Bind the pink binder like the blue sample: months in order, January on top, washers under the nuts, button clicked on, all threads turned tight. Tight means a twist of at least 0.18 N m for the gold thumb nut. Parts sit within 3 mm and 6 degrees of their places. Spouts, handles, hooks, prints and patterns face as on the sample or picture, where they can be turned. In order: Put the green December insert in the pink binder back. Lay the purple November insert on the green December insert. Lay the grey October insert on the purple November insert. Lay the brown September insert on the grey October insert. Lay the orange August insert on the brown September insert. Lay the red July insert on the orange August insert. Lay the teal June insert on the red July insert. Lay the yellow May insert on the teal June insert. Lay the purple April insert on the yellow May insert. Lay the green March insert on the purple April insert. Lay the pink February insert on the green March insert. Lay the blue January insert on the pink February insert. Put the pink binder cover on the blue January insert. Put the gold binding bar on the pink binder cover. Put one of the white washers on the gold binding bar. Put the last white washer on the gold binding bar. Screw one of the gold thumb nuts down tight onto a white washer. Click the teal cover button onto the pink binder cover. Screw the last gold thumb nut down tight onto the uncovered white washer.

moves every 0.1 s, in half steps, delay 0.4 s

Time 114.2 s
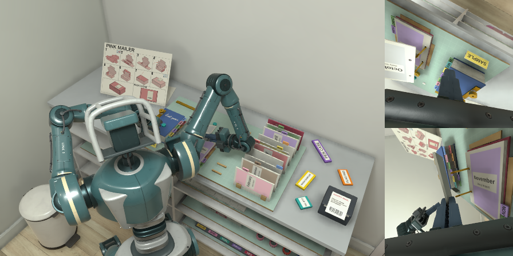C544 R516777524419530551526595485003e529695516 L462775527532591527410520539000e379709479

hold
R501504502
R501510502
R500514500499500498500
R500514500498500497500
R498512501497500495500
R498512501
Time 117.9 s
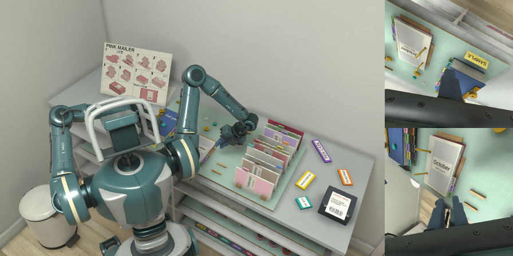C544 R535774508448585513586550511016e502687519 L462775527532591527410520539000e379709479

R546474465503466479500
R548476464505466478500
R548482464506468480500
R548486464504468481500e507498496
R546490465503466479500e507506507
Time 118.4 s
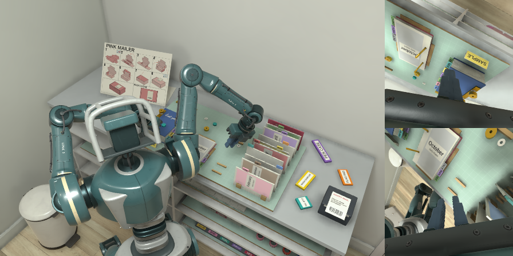C544 R546766499463593503586533539016e500683514 L462775527532591527410520539000e379709479

R547492466503466479500e509510511
R549498465505468478500e516500499
R549506465505468478500e521500496
R547510466504468481500e523502499
R544512469502470482500e526508502
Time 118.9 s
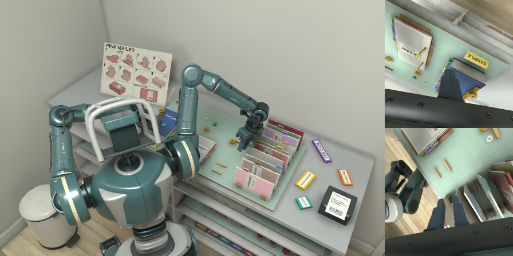C544 R559762490481598499574515565016e502682513 L462775527532591527410520539000e379709479

R534510475503478486500e520506501
R521506484503486491500e514504503
R510504493501492494500
hold
hold
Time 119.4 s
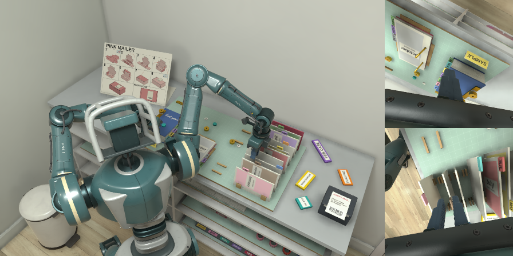C544 R570764482498600500556502583016e508683513 L462775527532591527410520539000e379709479

hold
R505512497
R513528491
R518548488
R520558487
R515552490e543508489
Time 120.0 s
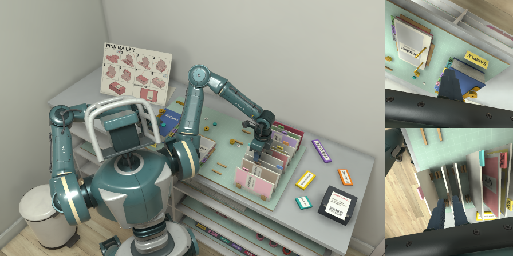C544 R572765481500600500553500585016e510684513 L462775527532591527410520539000e379709479

R510538493
R503520498500500500500
hold
R500500500
R499500498500500500484
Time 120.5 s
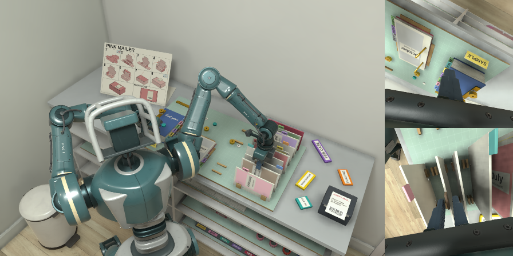C544 R576777478500600500553500585016e520686512 L462775527532591527410520539000e379709479

hold
R500500500
hold
hold
hold
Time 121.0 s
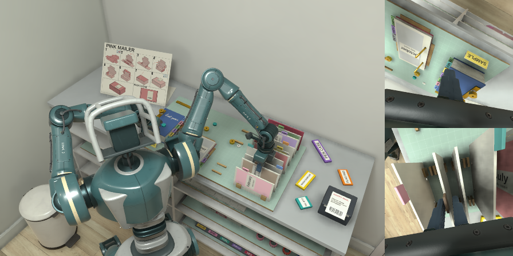C544 R576779478500600500553500585007e521686511 L462775527532591527410520539000e379709479

R498484501
R498466501
R495436503
R494412506e452484500
R493396507e450482497
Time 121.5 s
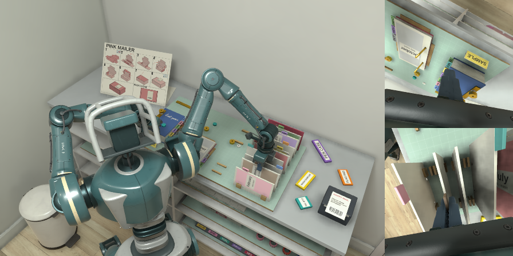C544 R576778478499600500553500585003e520686512 L462775527532591527410520539000e379709479

R492394506e456484495
R493398504e468498506
R492408506e481508515
R488432508501504504500
R482456512498508508500
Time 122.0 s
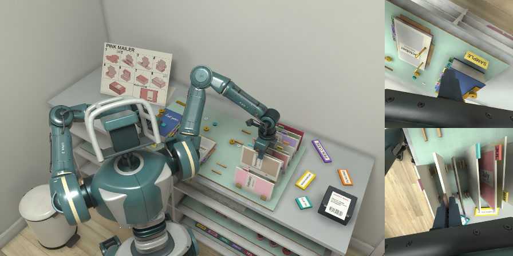C544 R574755479500600500553500585003e509682512 L462775527532591527410520539000e379709479

R472470519497514517500
R462476525495520522500
R455480530495526525500
R450482533494528528500e492508510
R449490536495526529500e490506507
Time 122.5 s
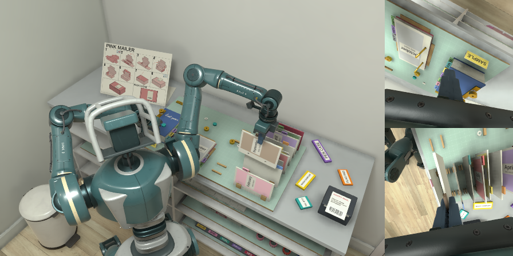C544 R570739482494600499558505582003e505684515 L462775527532591527410520539000e379709479

R448500537495526529500e493512514
R448508537494528528500e495520522
R449514539494528528500e491510511
R449522536494526528500e487494494
R453526534494526528500e489482483
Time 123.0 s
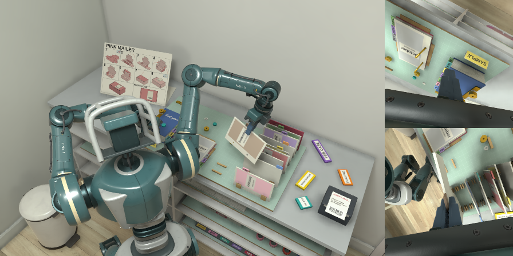C544 R557735490469595498572525565003e503687519 L462775527532591527410520539000e379709479

R455530534494526528500e494480480
R457534533494526528500e500480478
R459538532494528528500e508480476
R460540531496528527500e516480473
R465540530496528527500e521488481
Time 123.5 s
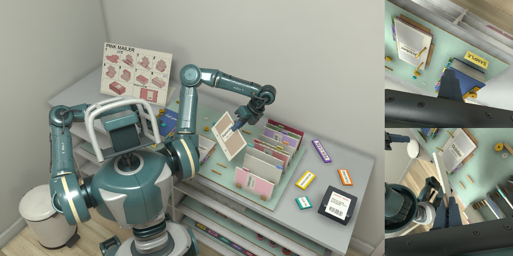C544 R544741500446584503576547544003e501686518 L462775527532591527410520539000e379709479

R467542529494528528500e527500497
R468544528494528528500e532500494
R468542528494526528500e534502494
R470542527494526528500e535512503
R471542529493526526500e535520513
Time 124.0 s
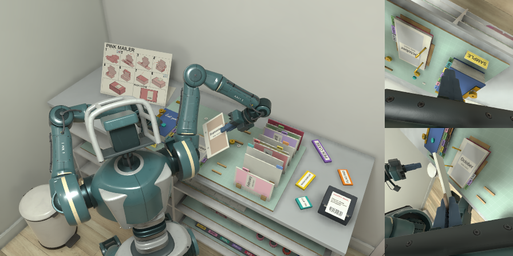C544 R533752508429569515570568522003e505683514 L462775527532591527410520539000e379709479

R473542528493528526500
R473542528494528528500
R473544528494528528500
R471542529495526525500
R471540529495526525500
